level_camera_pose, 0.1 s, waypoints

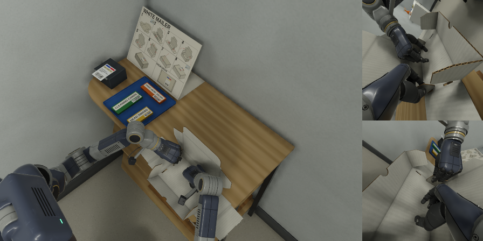R 46 1150 531, 12 99 7, -55 1 83, 21, tips 15 21 124, 15 71 125, 7 43 73, -10 40 65, -21 39 58. L -24 1134 636, 30 91 30, -82 9 57, 0, tips 11 -42 123, 16 -53 126, 6 -45 63, -10 -43 56, -22 -41 51. Base. Camera 2019, 0 80 60, 100 0 0
R512788383512599507445501583021t500500500i500500500m500500500r500500500l500500500 L494784409530591530418509557000t500500500i500500500m500500500r500500500l500500500 B500500500

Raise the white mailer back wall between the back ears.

R510774372517598510448501585024t501499501i500502500m500500501l500500501 L494787409528592529418507557000t508471485i507532482m500501501 B500499500
